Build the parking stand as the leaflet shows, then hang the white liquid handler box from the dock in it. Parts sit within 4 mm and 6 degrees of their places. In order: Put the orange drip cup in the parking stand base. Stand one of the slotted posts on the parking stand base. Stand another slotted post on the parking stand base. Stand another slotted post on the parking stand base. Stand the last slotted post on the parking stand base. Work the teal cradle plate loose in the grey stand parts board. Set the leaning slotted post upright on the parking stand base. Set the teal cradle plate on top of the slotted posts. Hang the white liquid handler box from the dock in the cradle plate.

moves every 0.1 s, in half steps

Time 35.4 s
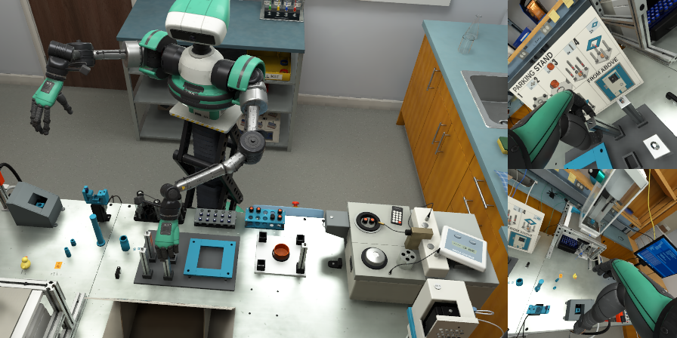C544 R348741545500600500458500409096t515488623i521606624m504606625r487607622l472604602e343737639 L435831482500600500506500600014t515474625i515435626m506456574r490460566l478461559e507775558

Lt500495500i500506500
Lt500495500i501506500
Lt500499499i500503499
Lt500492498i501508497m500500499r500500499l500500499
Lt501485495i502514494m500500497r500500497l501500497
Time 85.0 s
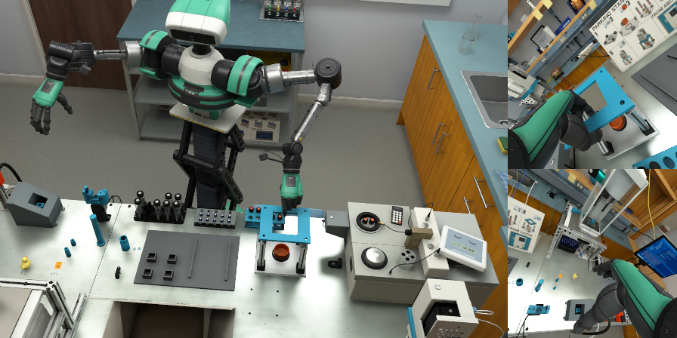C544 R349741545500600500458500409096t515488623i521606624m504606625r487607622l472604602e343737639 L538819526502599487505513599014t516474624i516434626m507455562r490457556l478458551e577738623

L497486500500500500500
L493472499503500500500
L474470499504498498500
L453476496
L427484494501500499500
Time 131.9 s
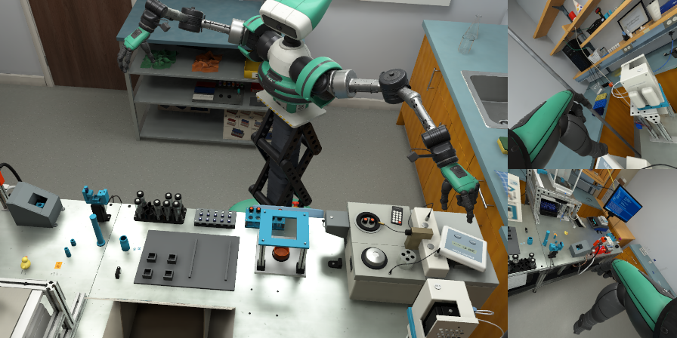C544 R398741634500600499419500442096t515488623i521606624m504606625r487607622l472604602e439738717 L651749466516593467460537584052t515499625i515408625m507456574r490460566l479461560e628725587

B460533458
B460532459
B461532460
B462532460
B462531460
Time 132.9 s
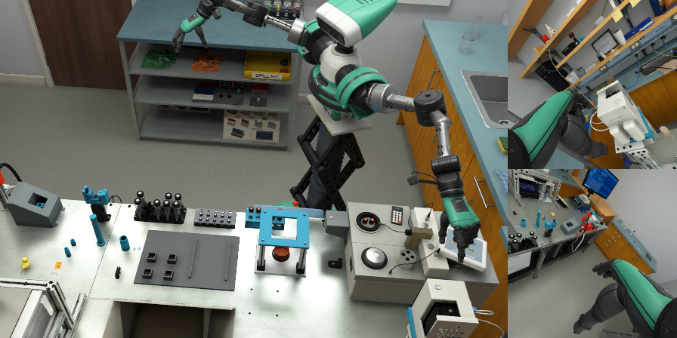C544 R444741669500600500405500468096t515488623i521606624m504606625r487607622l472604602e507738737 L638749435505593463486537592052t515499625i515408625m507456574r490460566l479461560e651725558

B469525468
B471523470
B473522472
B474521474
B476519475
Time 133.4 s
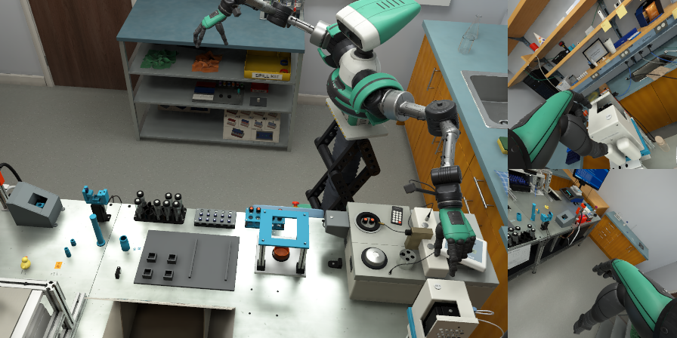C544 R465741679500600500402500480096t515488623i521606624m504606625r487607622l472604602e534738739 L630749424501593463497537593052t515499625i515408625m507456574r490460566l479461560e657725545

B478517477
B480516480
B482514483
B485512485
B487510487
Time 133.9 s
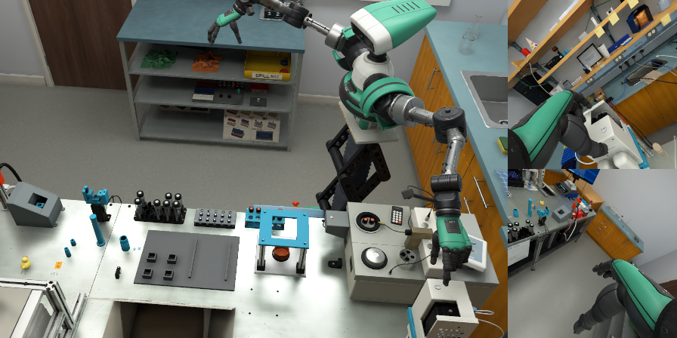C544 R478741684500600500401499487096t515488623i521606624m504606625r487607622l472604602e552738739 L625749418498593463504537593052t515499625i515408625m507456574r490460566l479461560e660725536

B490508489
B492506491
B494504494
hold
hold
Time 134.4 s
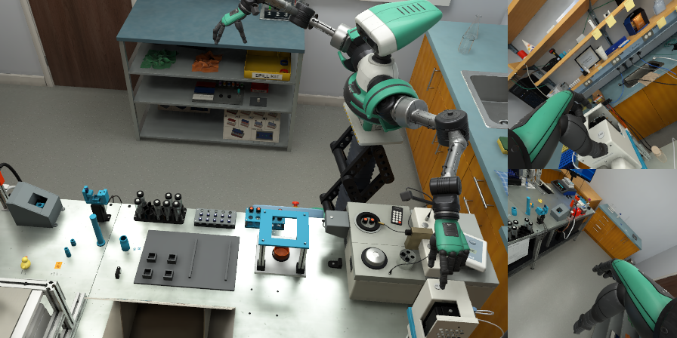C544 R483741685500600500401499489096t515488623i521606624m504606625r487607622l472604602e559738739 L623749416498593463506537593052t515499625i515408625m507456574r490460566l479461560e661725533

hold
hold
hold
hold
hold
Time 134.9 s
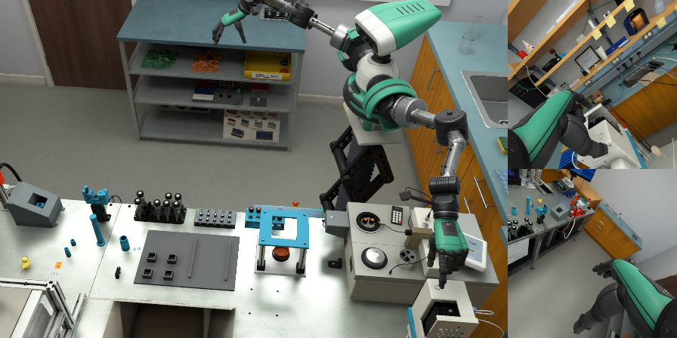C544 R482741685500600500401500489096t515488623i521606624m504606625r487607622l472604602e559738739 L623749416498593463506537593052t515499625i515408625m507456574r490460566l479461560e661725533

hold
hold
hold
L512508495
L528520490
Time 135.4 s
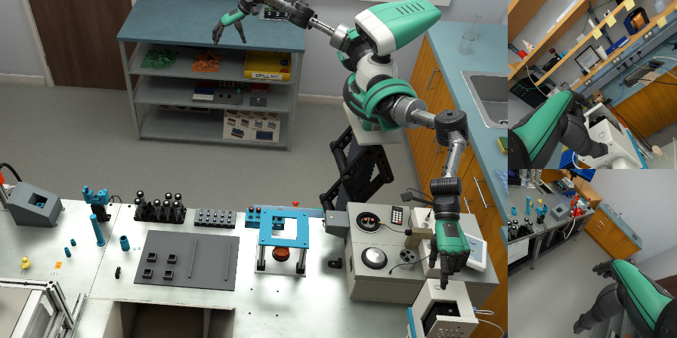C544 R482741686500600500401500489096t515488623i521606624m504606625r487607622l472604602e559737739 L624750416498593463506537593052t515499625i515408625m507456574r490460566l479461560e661725533

L545532486500502500500
L553542483
L540550488
L521554495
L507544498
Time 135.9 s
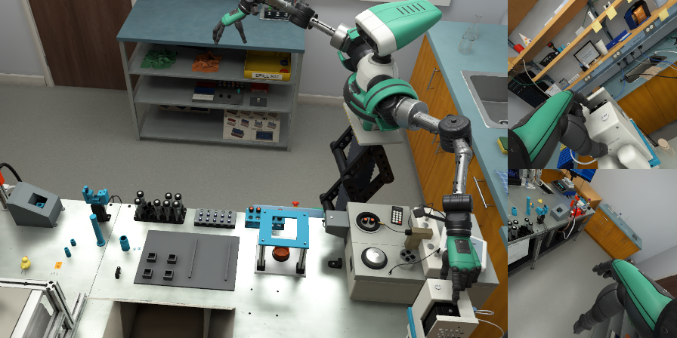C544 R482741685500600500401500489096t515488623i521606624m504606625r487607622l472604602e559738739 L634763412497593463506537593052t515499625i515408625m507456574r490460566l479461560e666731533

L500532500
L499522501
L500512500
hold
hold
Lm499500501
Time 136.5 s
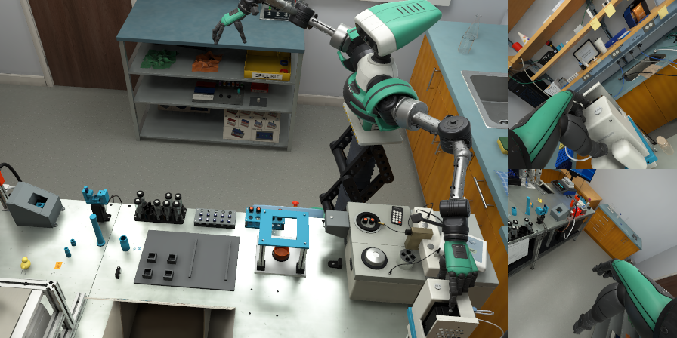C544 R482741685500600500401500489096t515488623i521606624m504606625r487607622l472604602e559737739 L634767412497593463506537593052t515499625i515408625m506456574r490460566l479461560e666732533

L500502500
Lt500498500i500504500m500500501
Lt500496500i500506500
L501502499i500501500
Lt500496500
Lt500496500
hold
Lt500497500
Lt501495500i501508501
Lt501483499i501521500m500500498r500500497l500500497
Lt502471496i502532497m500500497l501500497
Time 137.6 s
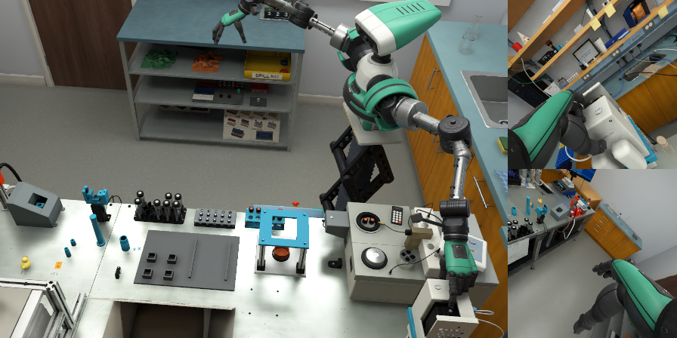C544 R482741686500600500401500489096t515488623i521606624m504606625r487607622l472604602e559738739 L634767412497593463506537593043t515492625i515411626m506456573r490460565l478461559e666732533

Lt502468495i503533495m500500497r500500497
Lt502468495i503534495m500500497r500500497l501499498
Lm500500497l501500498
Lm500500497r500500497l500500498
L501500499m500500497r500500497l500500498
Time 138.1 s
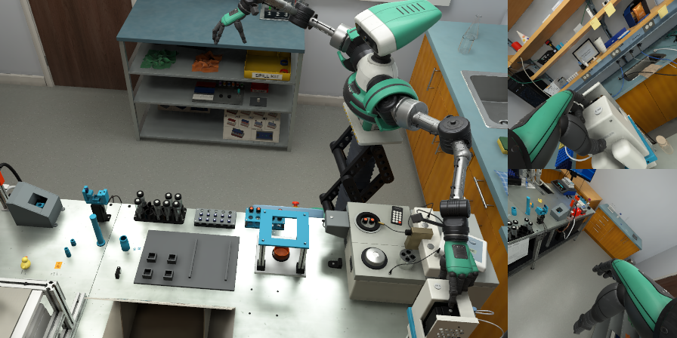C544 R482741685500600500401500489096t515488623i521606624m504606625r487607622l472604602e559737739 L634767412497593464506536593042t515491625i515412626m506456568r490460561l479460555e666732532

L500496500
L500490500t502468494m500500497r500499497l500499498
L500480500
L496468502
L492454503t502465494i502530495m500499498r499499499l500499499
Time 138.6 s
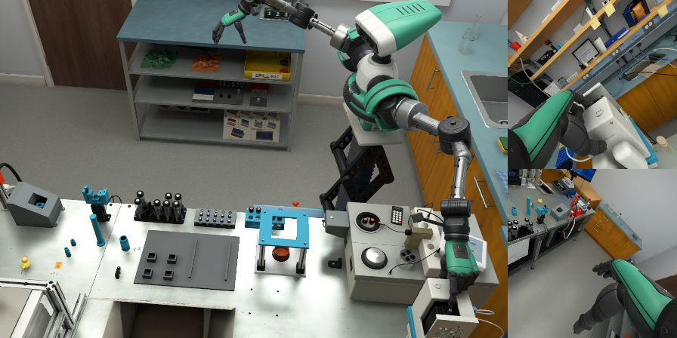C544 R482741685500600500401500489096t515488623i521606624m504606625r487607622l472604602e559738739 L633765412498593464507536593043t515494624i515415626m506456564r490459557l479459552e665732532

L485446508
L475438510
L461440514497498500500t503464494r500498499l500500499
L450448517e479472503
L441458528
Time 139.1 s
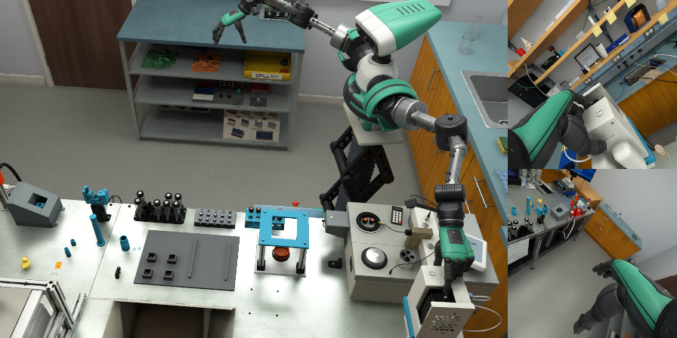C544 R482741685500600500401500489096t515488623i521606624m504606625r487607622l472604602e559737739 L625752413498593463506537593043t515494625i515415626m506455563r490457556l478458551e661727532

L434464538
L431470551
L429476562
L429482574
L431488581
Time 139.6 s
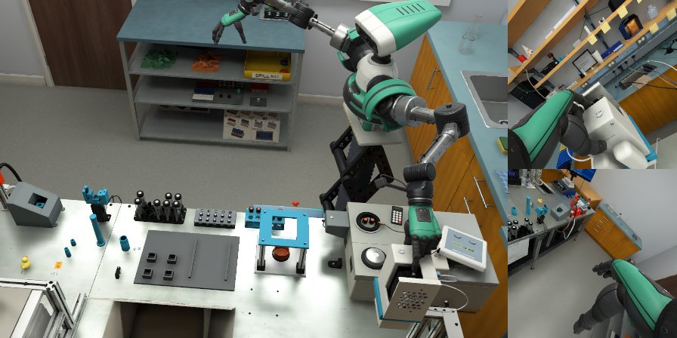C544 R482741685500600500401500489096t515488623i521606624m504606625r487607622l472604602e559738739 L606747427498593463506537593043t515493625i515416626m506455563r490457556l478459551e660719536

L433492585e504464525
L434492586e500464524
L434492589e498472520
L433494590e502494504
L434494589e499502499
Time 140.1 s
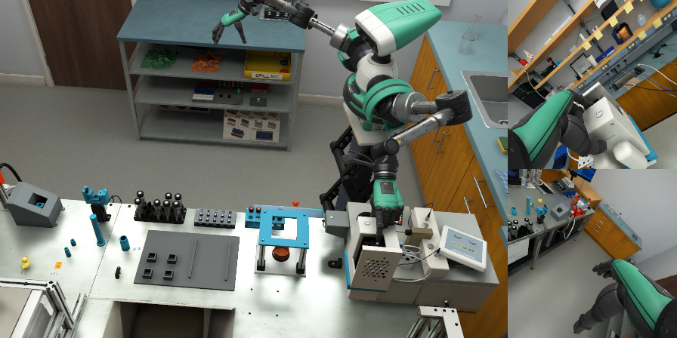C544 R482741685500600500401500489096t515488623i521606624m504606625r487607622l472604602e559737739 L588747450499593463506537593043t515493625i515416626m506455563r490457556l478459551e661712541

L434494589e489492501
L434494589e480486504
L434492589e473484503
L433494590e471498490
L435494592e469508481
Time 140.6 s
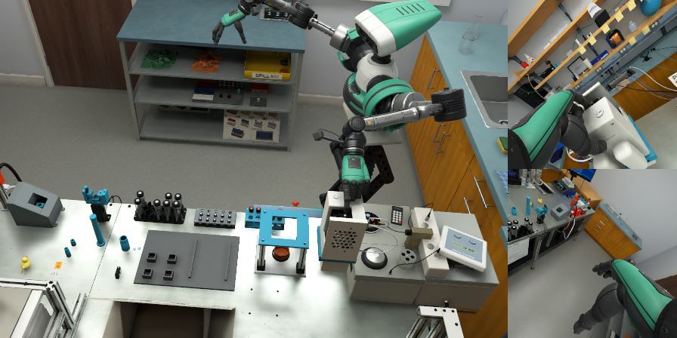C544 R482741685500600500401500489096t515488623i521606624m504606625r487607622l472604602e559738739 L572747470499593463506537593043t515493625i515416626m506455563r490457556l478459551e655710541

L436494590e459502485
L436494587e452488494
L436496587e445482502
L436492587e441476509
L438494584e440476516
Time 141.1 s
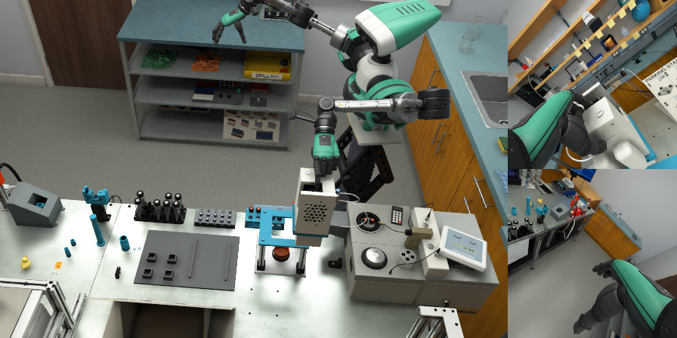C544 R482741685500600500401500489096t515488623i521606624m504606625r487607622l472604602e559737739 L555748494499593463506537593043t515493625i515416626m506455563r490457556l478459551e642707539

L442494580500502503500e441486509
L449494570e448498502
L459492558
L470494543500500500500
L478492534
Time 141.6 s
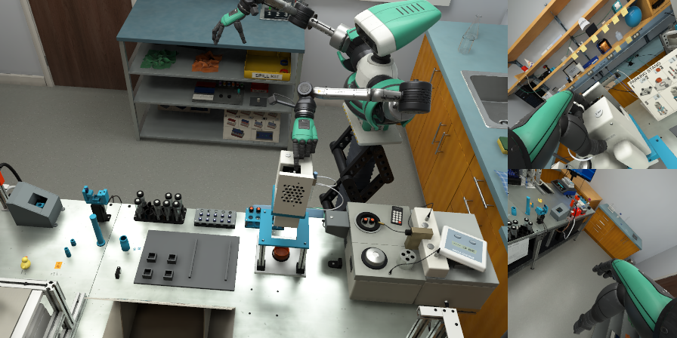C544 R482741685500600500401500489096t515488623i521606624m504606625r487607622l472604602e559738739 L541748512498593463506537593043t515493625i515416626m506455563r490457556l478459551e628704542

L487492523
L494492516e490504496
L498494509e494512489
Le497512489
L500494503
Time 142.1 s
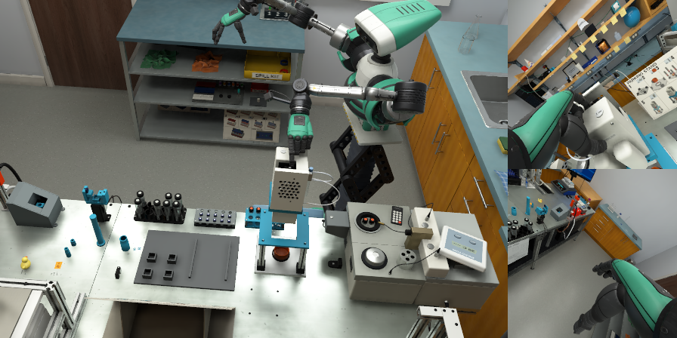C544 R482741685500600500401500489096t515488623i521606624m504606625r487607622l472604602e559737739 L538748516498593463506537593043t515493625i515416626m506455563r490457556l478459551e625705541

hold
hold
hold
hold
L503492503
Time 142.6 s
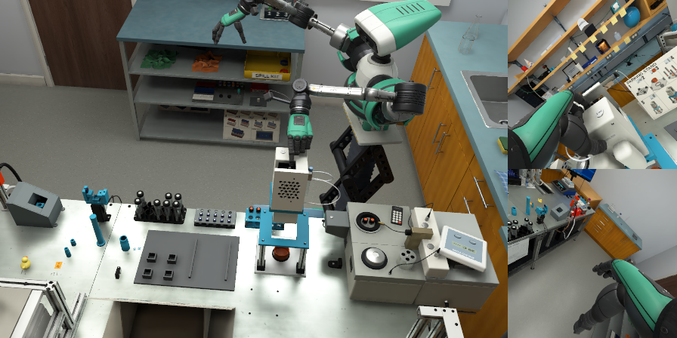C544 R482741685500600500401500489096t515488623i521606624m504606625r487607622l472604602e559737739 L538748516498593463506537593043t515493625i515416626m506455563r490457556l478459551e625705541

L504492504
hold
hold
hold
hold
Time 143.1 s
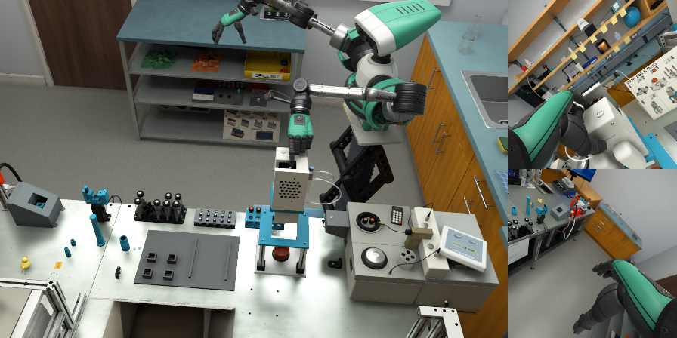C544 R482741685500600500401500489096t515488623i521606624m504606625r487607622l472604602e559737739 L538748516498593463506537593043t515493625i515416626m506455563r490457556l478459551e625705541

hold
hold
hold
hold
L503498503
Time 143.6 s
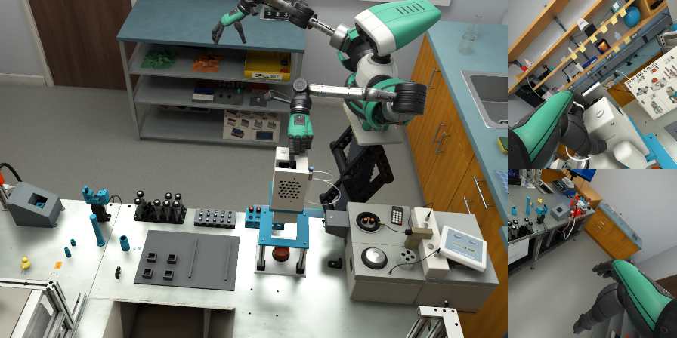C544 R482741685500600500401500489096t515488623i521606624m504606625r487607622l472604602e559737739 L538748516498593463506537593043t515493625i515416626m506455563r490457556l478459551e625705541

L504504501
L507514501500500500500
L507522501503500500500
L507532498503498500500
L507540498503498500500
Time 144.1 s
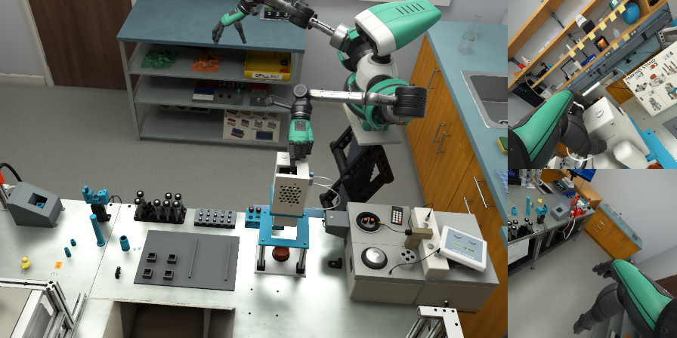C544 R482741685500600500401500489096t515488623i521606624m504606625r487607622l472604602e559737739 L539754516499594465505535594043t515493625i515416626m506455563r490457556l478459551e625707539

L506544500
L504546501501500501500
L503542503
L503536503500500500500
L503530503
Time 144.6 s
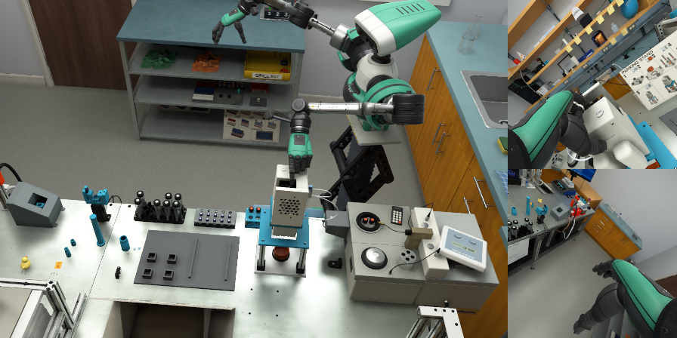C544 R482741685500600500401500489096t515488623i521606624m504606625r487607622l472604602e559737739 L540767515499594467505533594043t515493625i515416626m506455563r490457556l478459551e624711536

L502522504
L500512503
L501506501
L503502503
L502498504
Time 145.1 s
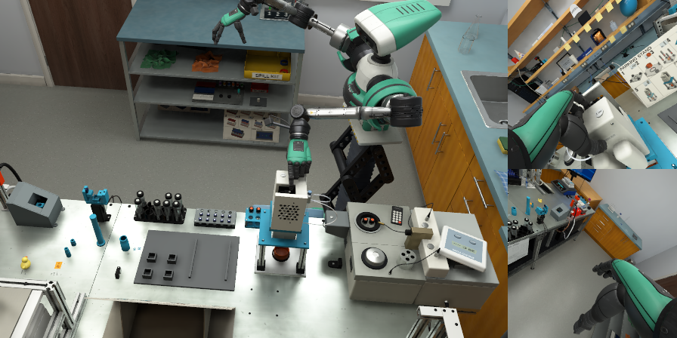C544 R482741685500600500401500489096t515488623i521606624m504606625r487607622l472604602e559737739 L540773515499594467505533594043t515493625i515416626m506455563r490457556l478459551e623713536

hold
hold
hold
L503498503
L500504503
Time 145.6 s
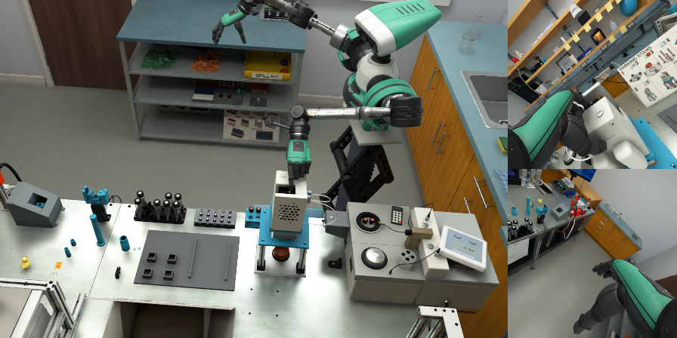C544 R482741685500600500401500489096t515488623i521606624m504606625r487607622l472604602e559737739 L540773515499594467505533594043t515493625i515416626m506455563r490457556l478459551e623713535

L500514503
L500518503
L500524503
L497526503
L499528504
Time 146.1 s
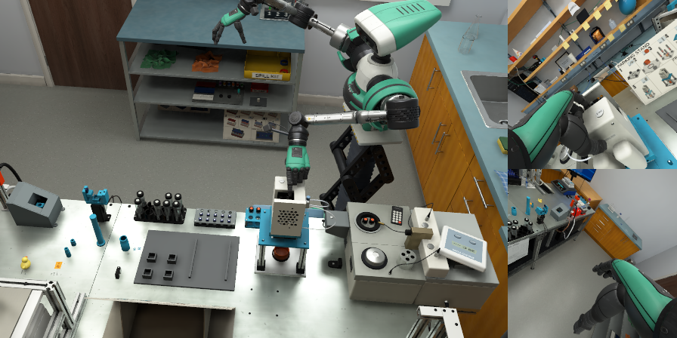C544 R482741685500600500401500489096t515488623i521606624m504606625r487607622l472604602e559737739 L539780515499595467505533594043t515493625i515416626m506455563r490457556l478459551e620715535

L500522503
L501516501
L501508501
L503504503
hold
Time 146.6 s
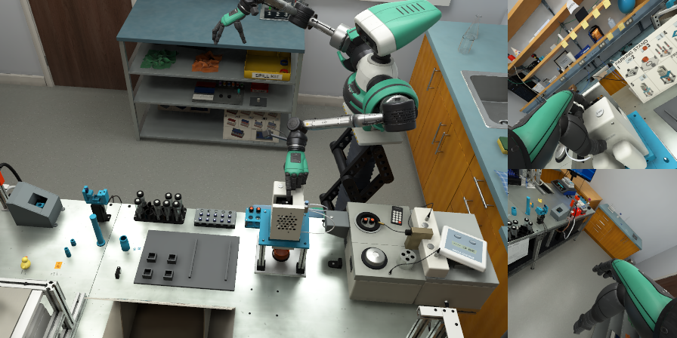C544 R482741685500600500401500489096t515488623i521606624m504606625r487607622l472604602e559737739 L539785515499594467505533594043t515493625i515415626m506455563r490457556l478459551e618716534

L503500503
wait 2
L501502501t501482499i501515499
L501500501t500501500i500501500
L501496501i500499500e502494504
L501490501500500500500t500502500e503492505
L501478501t500502500i500499500e509492502
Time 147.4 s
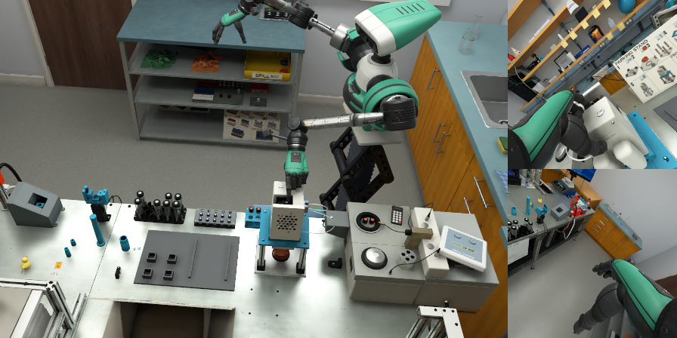C544 R482741685500600500401500489096t515488623i521606624m504606625r487607622l472604602e559738739 L539785516498595468505532594046t515495625i515412626m506455563r490457556l478459551e618715535

L503462500t500502500i500499500e513488503
L503444500t500504500i500496500m500501504r500502504l501501503
L506432502500502500500m500501506r500501503
L523426510498512496500t500502500i500497500m500500506r500502506l501502506
L543432514500522492500m500500506r500501504
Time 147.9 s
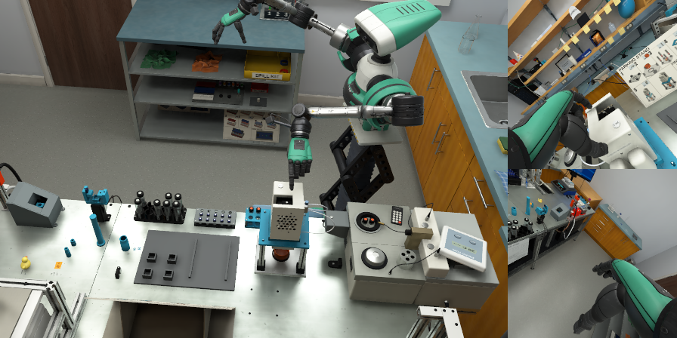C544 R482741685500600500401500489096t515488623i521606624m504606625r487607622l472604602e559738739 L541770516498594467509533594052t515499625i515408626m506456568r490458560l479460555e626712535

L559448518499528489500m500500505r500500504l500500503
L562466520499532489500m500500504r500500502l500500502
L555478519499528489500m500500502r500500502e578520494
L542484516500522492500l500500501
L526490510500514494500r500500502l501500501
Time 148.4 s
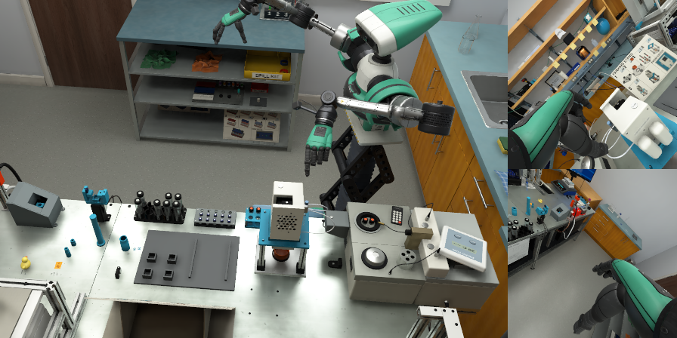C544 R483741685500600500401500489096t515488623i521606624m504606625r487607622l472604602e559738739 L555761521498594467534532589052t515499625i515408626m506456574r490459564l478461559e647717533

L513494506501508496500r500501501
L506498502r500501501
hold
hold
hold
hold
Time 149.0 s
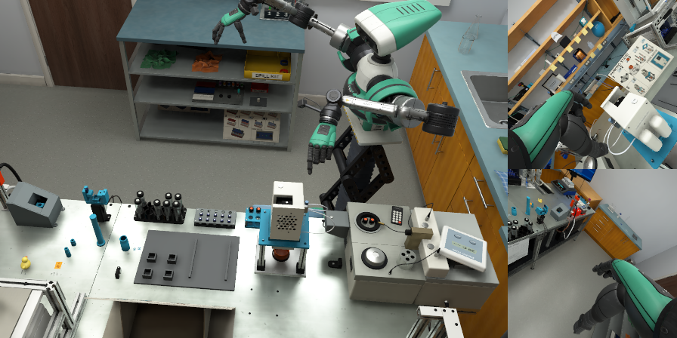C544 R482741685500600500401500489096t515488623i521606624m504606625r487607622l472604602e559738739 L557760522498595468539530587052t515499625i515408626m506456574r490460566l479461559e650718533

hold
hold
L499500499
hold
hold
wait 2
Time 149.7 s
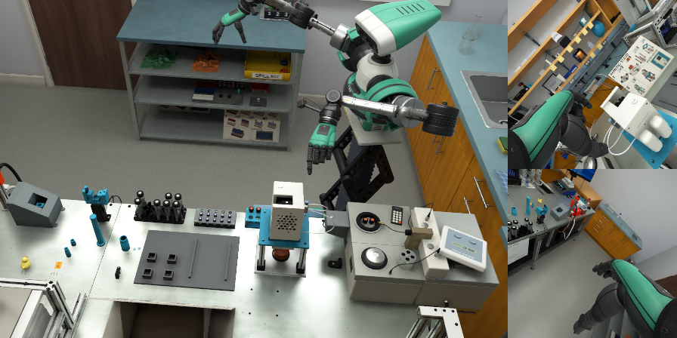C544 R482741685500600500401500489096t515488623i521606624m504606625r487607622l472604602e559738739 L557760522498595468539530587052t515499625i515408626m506456574r490460566l479461559e650718533

hold
hold
hold
hold
hold
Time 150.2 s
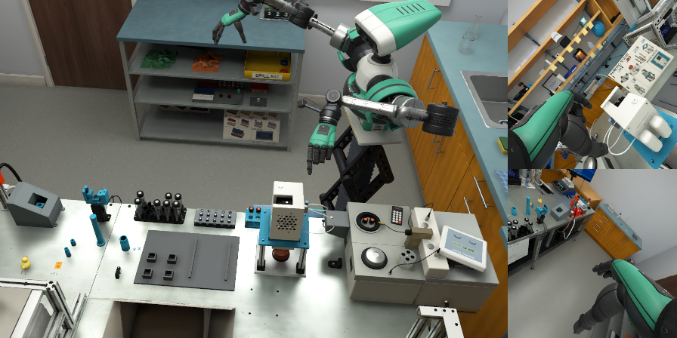C544 R482741685500600500401500489096t515488623i521606624m504606625r487607622l472604602e559738739 L557760522498595468539530587052t515499625i515408626m506456574r490460566l479461559e650718533

done
